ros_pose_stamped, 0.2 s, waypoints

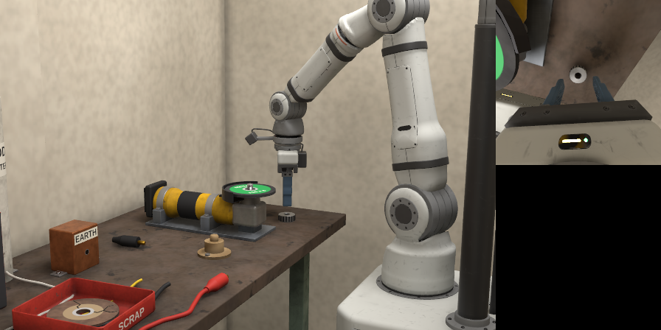R 413 -129 897, 0 -1 -100, 42 -91 0, 56. Camera -270 1374 1313, 46 -87 -20, -89 -47 0
pose: {position: {x: 0.4130, y: -0.1288, z: 0.8965}, orientation: {x: 0.976, y: 0.216, z: 0.000, w: 0.003}}
gripper: {position: 0.0556}

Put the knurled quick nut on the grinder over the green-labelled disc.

pose: {position: {x: 0.4126, y: -0.1279, z: 0.8773}, orientation: {x: 0.976, y: 0.216, z: 0.000, w: 0.003}}
